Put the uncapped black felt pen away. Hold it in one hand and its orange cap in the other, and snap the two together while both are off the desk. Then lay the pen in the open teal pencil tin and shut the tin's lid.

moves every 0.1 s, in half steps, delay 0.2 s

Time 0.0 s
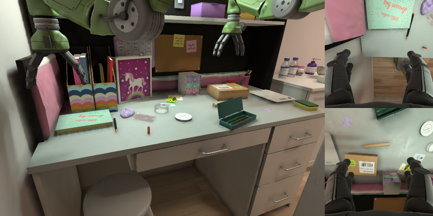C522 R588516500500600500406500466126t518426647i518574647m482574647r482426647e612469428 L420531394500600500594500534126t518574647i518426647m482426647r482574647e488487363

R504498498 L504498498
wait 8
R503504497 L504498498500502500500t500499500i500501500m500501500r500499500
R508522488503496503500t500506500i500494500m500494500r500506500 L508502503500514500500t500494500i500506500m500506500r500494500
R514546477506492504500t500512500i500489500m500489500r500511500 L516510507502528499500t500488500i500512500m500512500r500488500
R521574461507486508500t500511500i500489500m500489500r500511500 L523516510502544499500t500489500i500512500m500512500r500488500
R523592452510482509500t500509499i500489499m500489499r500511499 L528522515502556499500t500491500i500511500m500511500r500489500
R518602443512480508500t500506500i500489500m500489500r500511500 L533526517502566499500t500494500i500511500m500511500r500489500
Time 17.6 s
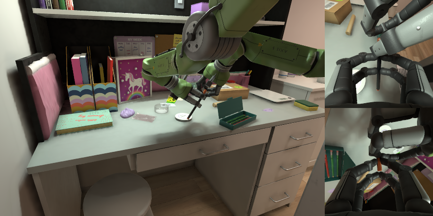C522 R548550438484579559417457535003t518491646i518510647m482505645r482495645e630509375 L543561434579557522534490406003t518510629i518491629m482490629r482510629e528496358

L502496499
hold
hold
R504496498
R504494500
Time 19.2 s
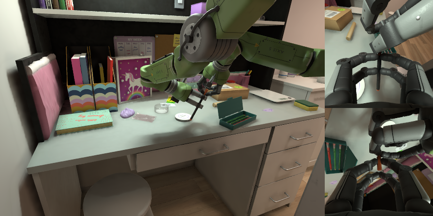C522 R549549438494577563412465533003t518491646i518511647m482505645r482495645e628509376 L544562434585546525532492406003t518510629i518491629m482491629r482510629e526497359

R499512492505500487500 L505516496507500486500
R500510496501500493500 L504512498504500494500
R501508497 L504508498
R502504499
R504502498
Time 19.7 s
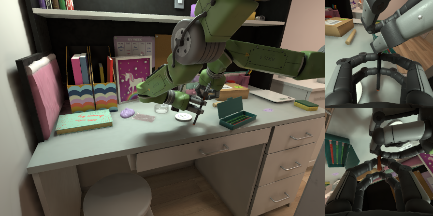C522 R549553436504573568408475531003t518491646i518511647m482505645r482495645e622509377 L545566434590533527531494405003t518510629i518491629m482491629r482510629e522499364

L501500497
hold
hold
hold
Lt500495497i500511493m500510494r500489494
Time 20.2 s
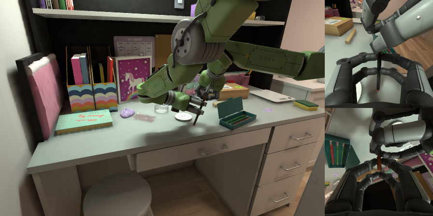C522 R549553436503573568408475531003t518491646i518511647m482505645r482495645e622509377 L545566433590533527531494405003t518510629i518491629m482491629r482510629e522499364

Lt500500499i500501500m500501500r500499500
Lt500501500i500499500m500499500r500501500
Lt500502500i500498500m500498500r500502500
Lt500502500i500497500m500497500r500503500
Rt500524486i499463477 Lt500503500
Li500496501m500497501
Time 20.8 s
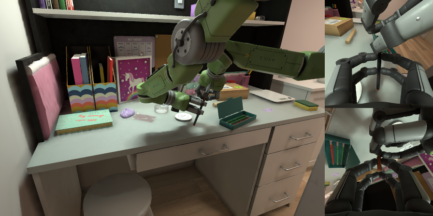C522 R549553436503573568408475531003t518491646i518511647m482505645r482495645e622509377 L545566434590533527531494405005t518511629i518490629m482490629r482511629e522499364

Lt500502501r500501501
L502500499m500498501r500501501
L499504498
L499508498
L499510498r500501500
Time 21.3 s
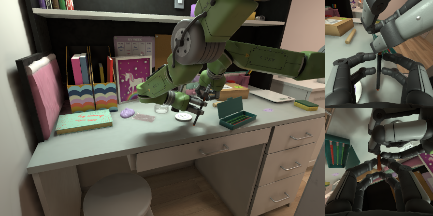C522 R549553436503573568408475531003t518491646i518511647m482505645r482495645e622509377 L545567434590533527531494405013t518515630i518486630m482486630r482514630e522499364

L499510498
L498506496
L499502498
hold
L502500499
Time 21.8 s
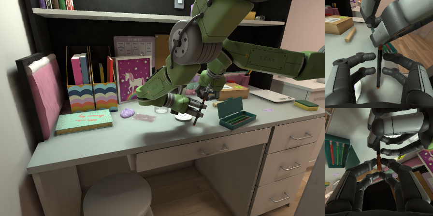C522 R549553436503573568408475531003t518491646i518511647m482505645r482495645e622509377 L545569433590533527531494405013t518515630i518486630m482486630r482515630e521500366

Ri499463476
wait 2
L503498497t500495500i500505500m500504500r500495500
hold
Lt500495500m500505500
L502500499t500499500i500505500m500505500r500495500
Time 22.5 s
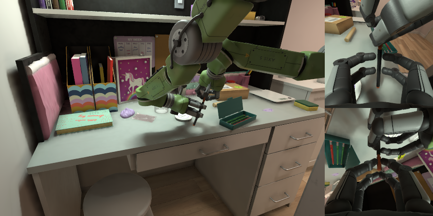C522 R549553436503573568408475531003t518491646i518511647m482505645r482495645e622509377 L545569433590533527531494405009t518513631i518487630m482487630r482513630e521500366

Lt500499498i500504498m500504498r500496498
Lt500498498i500505497m500504497r500495497
hold
L504498498
R499490498 L504492498i500503498
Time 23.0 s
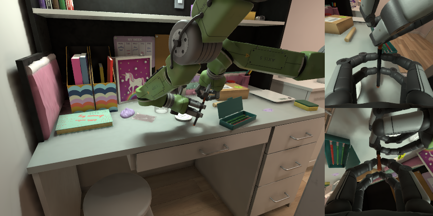C522 R549553436503573568408475531003t518491646i518510647m482505645r482495645e622509377 L544569433590533527531494405004t518511630i518491630m482490630r482511631e521500366

R499482498 L502482499m500503499
R502470499 L502470499t500498499i500504498m500504498r500495497
R502462499i499463476 L504462498t500497499i500505498m500505498r500494497
R502458499i499463476 L504458498t500497498i500506497m500506497r500493496
R501458497i499463476 L502460499t500496498i500507496
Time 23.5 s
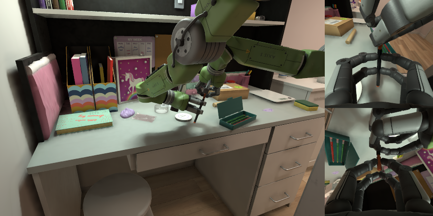C522 R549549436503573568408475531003t518491646i518510647m482505645r482495645e622509377 L544565433590534527531494405004t518511630i518491630m482490630r482510630e522499364

R502466499i499463476 L502468499i500508496m500507496r500492495
R502478499i499463476 L502478499m500508495r500491494
R502490499i499463476 L502488499t500495497i500509495m500509495r500490494
Ri499463476 L502496499i500510494m500510494r500489494
Ri499463476
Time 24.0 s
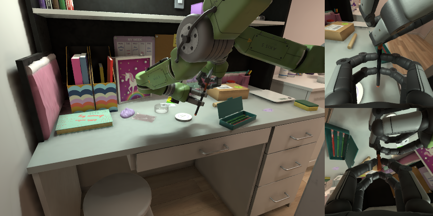C522 R549540436503573568408475531003t518491646i518511647m482505645r482495645e621508377 L545556433590534527531494405003t518510630i518491630m482490630r482510630e525497360

R501498497i499463476 Lt500494496i500511493m500511493r500488492
Ri498463476
Ri498463476 Lt500493495i500513492m500513492r500486491
Ri498463476
R503500501502500504500i498463476 Lt500492495i500514491m500514491r500485490
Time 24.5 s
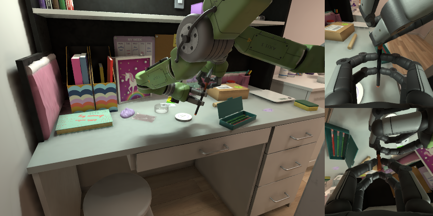C522 R549540436503573568408475531003t518491646i518510647m482505645r482495645e621508377 L545556433590533527531494405003t518510629i518491630m482490630r482510630e525497360

R504500500502502506500i498463476
Ri498463476 Lt500491495i500516490m500515490r500483489
R504498498501500502500i498463476 Lt500490494i500517489m500516489
Ri498463476 Lm500517489r500482488
R502500499i498463476 Lt500489493i500518488m500518488r500481487
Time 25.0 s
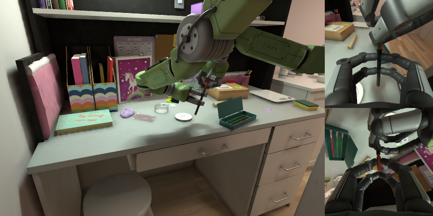C522 R549540436502573569409473532003t518491646i518510647m482505645r482495645e622508377 L545556433590533527531494405003t518510629i518491630m482490630r482510630e525497360

Ri498463476
Ri498463476 Li500519487m500519487r500480486
Ri498463476 Lt500488492i500520486m500520486r500479485
Ri498463476
Ri498463476
R502502499i498463476
R502504499i498463476
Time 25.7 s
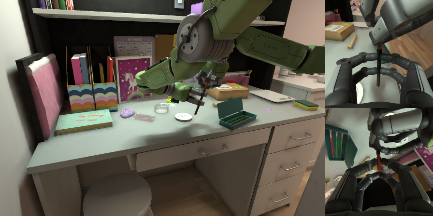C522 R549540436502573569409472532003t518491646i518511647m482505645r482495645e622508377 L545556433590533527531494405003t518510630i518491630m482490629r482510630e525497360

R499508498i498463476
R497512497i498463476
R496516495i498463476
R496518495i498463476
Rt501524486i498463476
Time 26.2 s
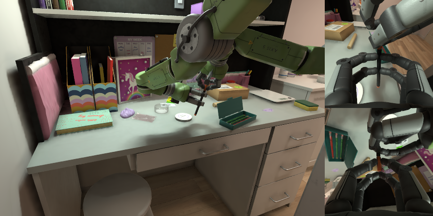C522 R549542436502573569409472532003t518491646i518510647m482505645r482495645e622508377 L545557433590533527531493405003t518509630i518490630m482490629r482510630e525497360

Ri498464476
R502504499i498464477
R504498500i498464477
R505494502i498464477
R504494500i498464477
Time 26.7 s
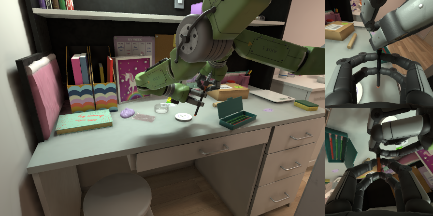C522 R548543436502573569409472532003t518491646i518510646m482505645r482495645e622508377 L544557433590533527531493405003t518509630i518490630m482490629r482510630e524497360

R504496500i498464477
Ri498464477
R502498499i498464476
Ri498464477
Ri498464477 Lt500491494i500516489m500516490r500484489
Ri498464477 Lt500497498i500506497m500506497r500494497
Ri498464477 Lt500501500i500499500m500499500r500500501
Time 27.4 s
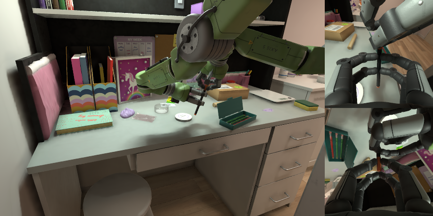C522 R549542436502573569409472532003t518491646i518510646m482505645r482495645e622508377 L545556433590533527531494405003t518510630i518491630m482490629r482510630e525497360

Ri498464477 Lt500502500r500501500
Ri498464477 Lt500502500i500498500m500498500r500502500
Ri498464477 Lt500503500i500497500m500498500r500503500
Ri498464477 Lt500506500i500494500m500494500r500506500
Ri498464477 Lt500511500i500489500m500489500r500511500
Ri498464477 Lt500515501i500485500m500484500r500516500
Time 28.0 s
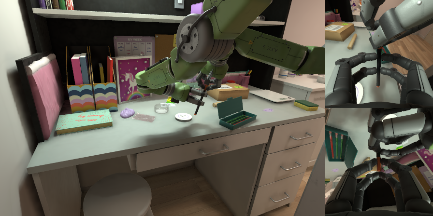C522 R549542436502573569409472532003t518491646i518510646m482505645r482495645e622508377 L545556433590533527531494405007t518512630i518489630m482489630r482512630e525497360

Ri498464477 Lt500517503i500482503m500482504r500518504
Ri498464477 Lt500515509i500481511m500484510r500516510
Ri498464477 Lt500516515i500485514m500485514r500516514
Ri498464477 Lt500518513i500485512m500482512r500518512
Ri498464477 Lt500515507i500486507m500485507r500515507
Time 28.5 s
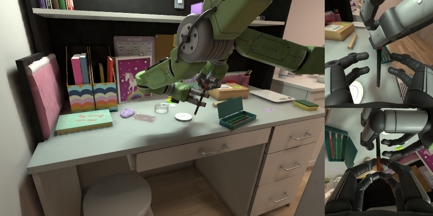C522 R549542436502573569409472532003t518491646i518510646m482505645r482495645e622508377 L545556433590533527531494405043t518530632i518471632m482471632r482529632e525497360

Ri498464477 Lm500490503
Ri498464477 Lt500503500
Ri498464477
Ri498464477
Ri498464477
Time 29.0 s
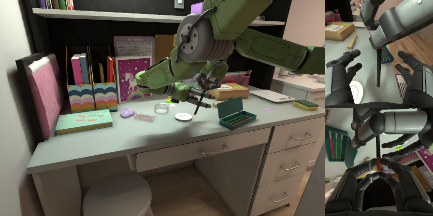C522 R549542436502573569409472532003t518491646i518510646m482505645r482495645e622508377 L545556433590533527531494405087t518552647i518449647m482449646r482551647e525497360

Ri498464477
Ri498464477
Ri498464477 L499498498
Ri498464477
Ri498464477 L499498498
R506498498i498464477 L497498497
R522502495496502502500i498464477 L491496495
R541504490493504505500i498464477 L487492495
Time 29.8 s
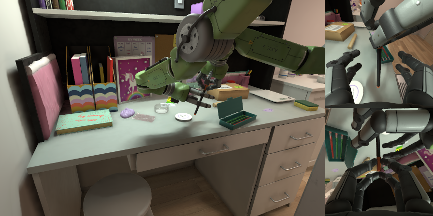C522 R549542436502573569409472532003t518491646i518510646m482505645r482495645e622508377 L544556433590533527531494405087t518552646i518449647m482448646r482552647e525497360

R561502475486510508500i498464477 L482490492
R574498463479514511500i498464477 L475488491
R578500464476518514500i498464477 L469488489
R577504473474518515500i498464477 L464488486
R576510484473518513500i498464477 L457488485
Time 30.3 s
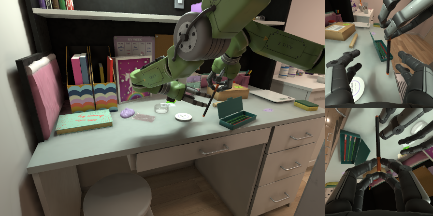C522 R561542431502580561413471540003t518491646i518510646m482505645r482495645e633508374 L539554431590533528531494405087t518552646i518449647m482448646r482552647e523496360

R574514496473518513500i498464477 L453488485
R571516510474518515500i498464477 L455490484
R570520523476518514500i498464477 L456492483
R567526537475518512500i498464477 L459492484
R565530549475518512500i498464477 L462494487
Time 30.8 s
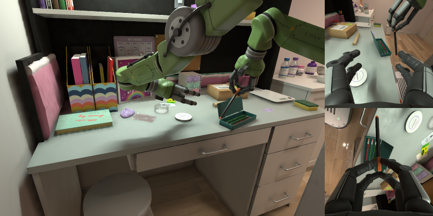C522 R581546428497592539426472561003t518491646i518510646m482505645r482495645e646506365 L528552428590533528531494405087t518552646i518448647m482448646r482552647e518494361

R560532558476518514500i498464477 L468496489
R555532560477516514500i498464477 L475496491
R543524552484512509500i498464477 L482496492
R530516535489508505500i498464477 L489498494
R516508517i498464477 L496498495
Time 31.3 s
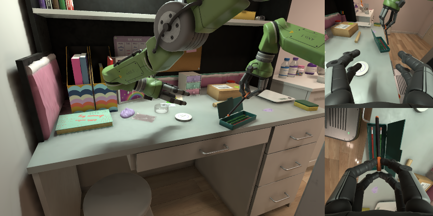C522 R597554441489598516440480578003t518491646i518510646m482505645r482495645e635507362 L518550424590533528531494405087t518552646i518448647m482448646r482552647e512492363

R506502504500502500500i498464477
Ri498464477
Ri498464477
Ri498464477
Ri498464477
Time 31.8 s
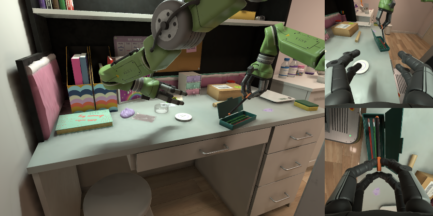C522 R600557446487598512444483581003t518491646i518510646m482505645r482495645e632508367 L516550424590533527531494405087t518552646i518448647m482448646r482552647e511491363

R502498499i498464477
Ri498464477
R501502497i498464477
R497520493i498464477
R492540490i498464477
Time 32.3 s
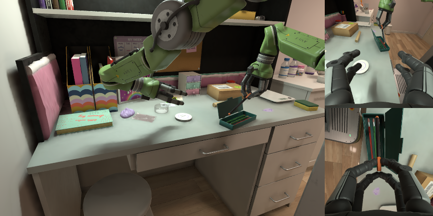C522 R600556446487598512443483581003t518491646i518510646m482505645r482495645e632508367 L516550424590533527531494405087t518552646i518448647m482448646r482552647e511491363

R495548493i498464477
R503548501i498464477
R509542507i498464477
R511534511i498464477
R511530511i498464477
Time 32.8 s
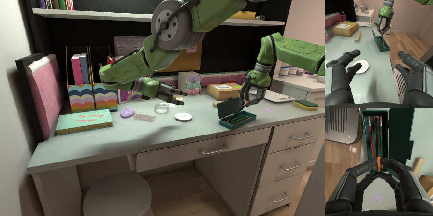C522 R599566445488599512443483581003t518491646i518510646m482505645r482495645e633509365 L516550424590533527531494405087t518552646i518448647m482448646r482552647e511491363

R511528511i498464477
R507528508i498464477
R505526507i498464477
R505524507i498464477
R504522505i498464477
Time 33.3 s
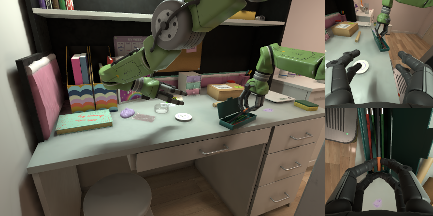C522 R602574448487599512443483581003t519491646i518510646m482505645r482495645e632509367 L516550424590533527531494405087t518552646i518448647m482448646r482552647e511491363

R501514502i498464477
Ri498464477
Ri498464477
Ri498464477
R502498499i498464477
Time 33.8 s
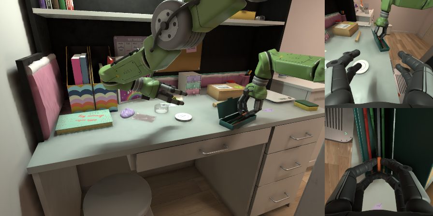C522 R602580450487598512444483581003t519491646i518510646m482505645r482495645e631510369 L516550424590533527531494405087t518552646i518448647m482448646r482552647e511491363

Ri498464477
Rt500513494i499480491m500483491r500517491
Rt499500500i500499500m500499500r500501500
Rt500499500i500501500m500501500r500499500
Rt500499500i500501500m500501500r500499500
Rt500499499i500501499m500501499r500499499
Rt500498499i500502499m500502499r500498499
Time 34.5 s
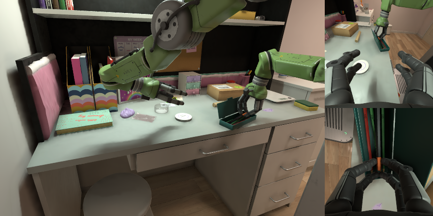C522 R602580450487598512444483581008t518488647i518512647m482507646r482493646e631510369 L516550424590533527531494405087t518552646i518448647m482448646r482552647e511491363

Rt500497499i500502499
Rt500498500
R503488497t500500501m500504501r500496501
R504470494m500505501r500495501
R500446496
R494426500499500498500t500499500m500503501r500497501
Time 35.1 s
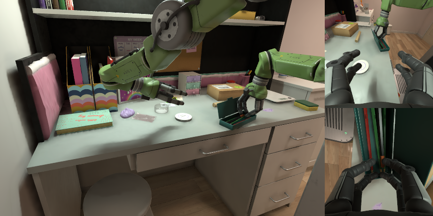C522 R602580450487598512443483581013t518486646i518514646m482509645r482491645e631510368 L516550424590533527531494405087t518552646i518448647m482448646r482552647e511491363

R478418505t500499500
R459418510498498496500
R441438513
R425470518498498496500
R428494514500498496500
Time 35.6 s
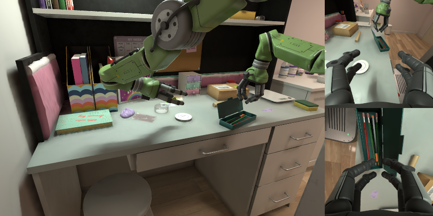C522 R598560450489599512443484580013t518486647i518515646m482514646r482486646e631509371 L516550424590533527531494405087t518552646i518448647m482448646r482552647e511491363

R444502510501498497500
R467502505500498500500
hold
hold
R502500499
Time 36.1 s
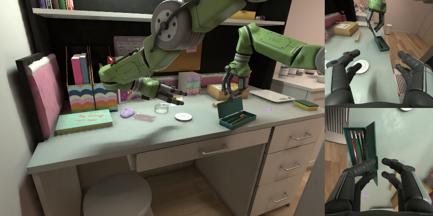C522 R581557454492599512441486579013t518486647i518515646m482514646r482486646e626508381 L516550424590533527531494405087t518552646i518448647m482448646r482552647e511491363

hold
R503508497t500496500i500503500m500504500r500496500
R508526493
R512536487t500497500i500503500
R515536479
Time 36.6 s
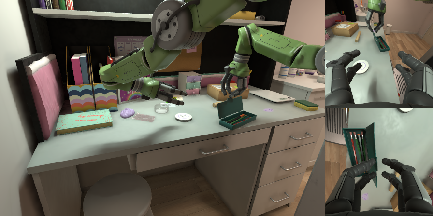C522 R581558454492599511441486579014t518485647i518515646m482514646r482486646e626508381 L516550424590533527531494405087t518552646i518448647m482448646r482552647e511491363

R525526466
R535508453
R540502445
R542510444
R539524447
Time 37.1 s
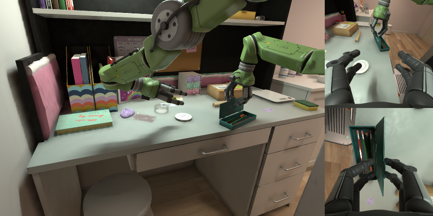C522 R587565447491599511441486579020t518482647i518518646m482518646r482482646e631509373 L516550424590533527531494405087t518552646i518448647m482448646r482552647e511491363

R533536454
R527542465
R519540477
R511532485
R507524491
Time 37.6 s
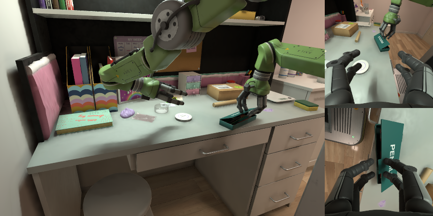C522 R596572434492599511441486579020t518482647i518518646m482518646r482482646e638508359 L516550424590533527531494405087t518552646i518448647m482448646r482552647e511491363

R502518495
R503516497
R503520497i500501501m500501501
R505524496
R504524494i500502502m500502502
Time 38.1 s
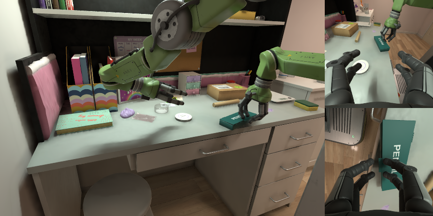C522 R597578432491599512441485579019t518482647i518517645m482517646r482482646e639507357 L516550423590533527531494405087t518552646i518448647m482448646r482552647e511491363

hold
Ri500504503m500504503
Ri500504504m500505503
Ri500505504m500505504
R506510493t500494500i500512504m500513504r500494500
R506490493t500488500i500520503m500521503r500488500
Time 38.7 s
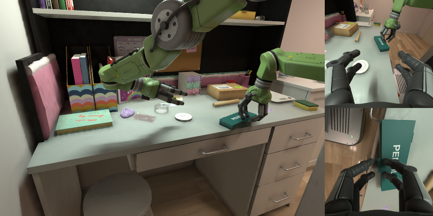C522 R597578433490599514441483579018t518482647i518516645m482516645r482482646e639507357 L516550423590533527531494405087t518552646i518448647m482448646r482552647e511491363

R508460493t500484500i500527501m500528501r500483500
R513426490t500483500i500523499m500523499r500481500
R522412480t500483499r500482500
R530412473t500489500i500506499m500505499
R530426473t500494500
